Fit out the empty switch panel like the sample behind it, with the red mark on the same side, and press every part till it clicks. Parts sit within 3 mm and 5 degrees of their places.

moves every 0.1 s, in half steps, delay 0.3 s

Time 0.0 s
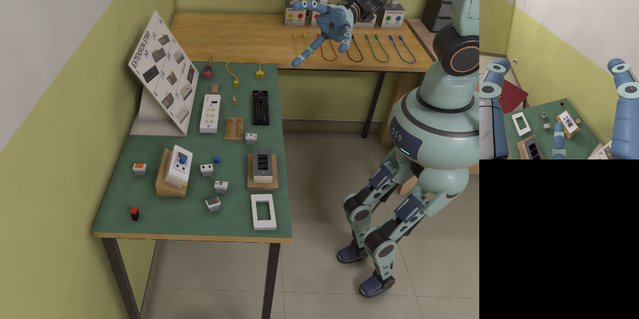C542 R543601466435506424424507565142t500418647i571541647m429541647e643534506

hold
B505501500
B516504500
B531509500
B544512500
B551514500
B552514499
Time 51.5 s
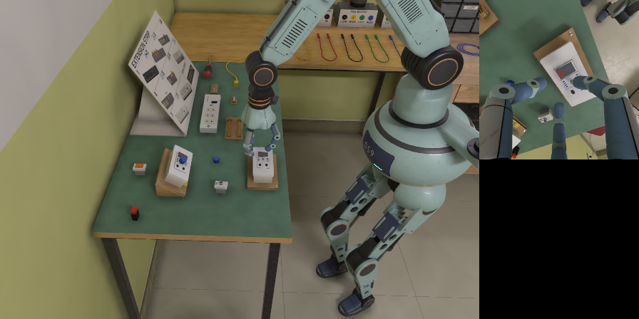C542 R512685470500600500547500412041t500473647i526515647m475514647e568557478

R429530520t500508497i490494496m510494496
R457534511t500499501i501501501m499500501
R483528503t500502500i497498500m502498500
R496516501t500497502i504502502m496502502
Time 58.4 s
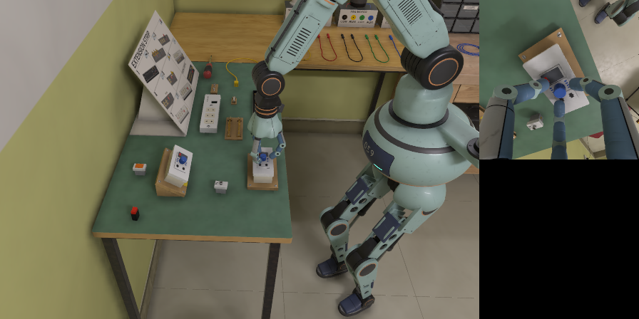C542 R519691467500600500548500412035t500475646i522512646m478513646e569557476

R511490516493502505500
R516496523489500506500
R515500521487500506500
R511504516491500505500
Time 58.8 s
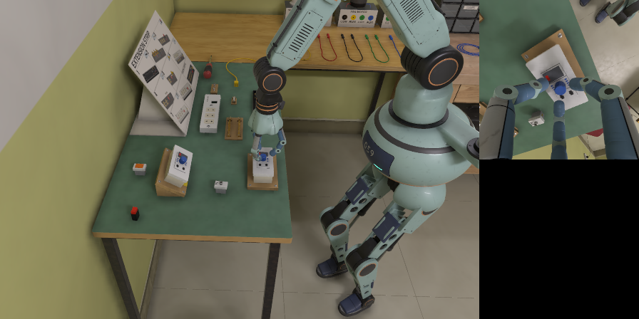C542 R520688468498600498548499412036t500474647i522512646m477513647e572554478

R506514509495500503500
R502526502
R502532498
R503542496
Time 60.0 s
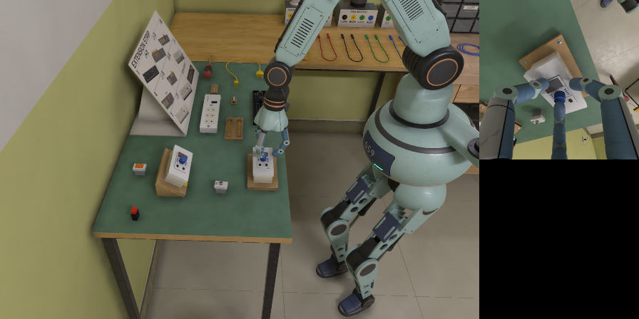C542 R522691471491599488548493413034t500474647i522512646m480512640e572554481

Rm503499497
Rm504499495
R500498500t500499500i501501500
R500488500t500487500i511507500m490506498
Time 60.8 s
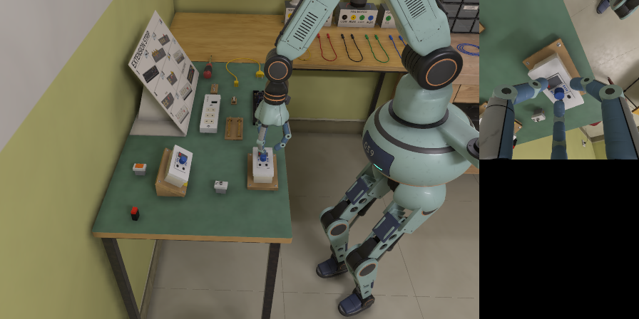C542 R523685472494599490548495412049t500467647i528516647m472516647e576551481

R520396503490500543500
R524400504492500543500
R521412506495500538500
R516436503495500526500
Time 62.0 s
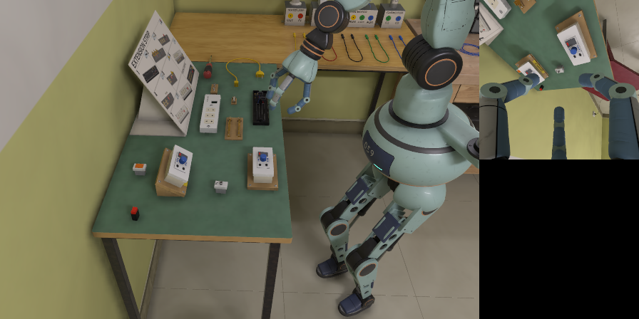C542 R528649473453587484547509412064t500460647i535520646m465520647e618534486

hold
hold
hold
hold
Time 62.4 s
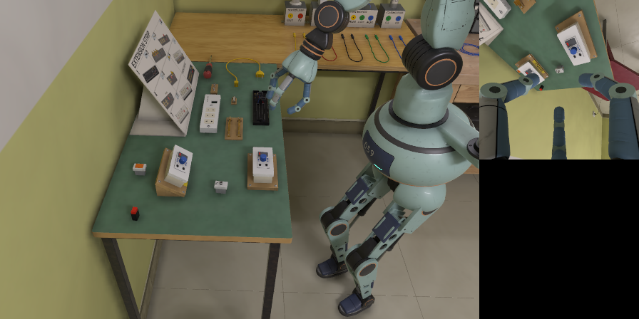C542 R528649473454587484547509412064t500460647i535520646m465520647e618534486

hold
hold
hold
hold
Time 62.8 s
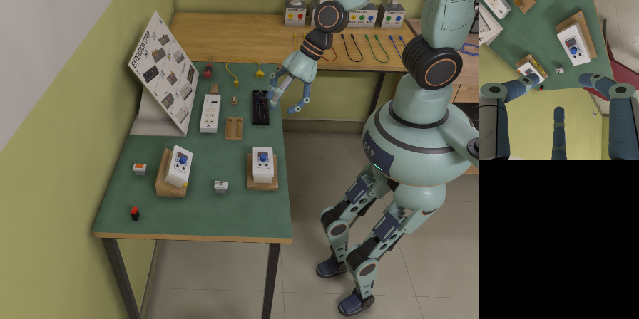C542 R528649473454587484547509412064t500460647i535520646m465520647e618534486

done
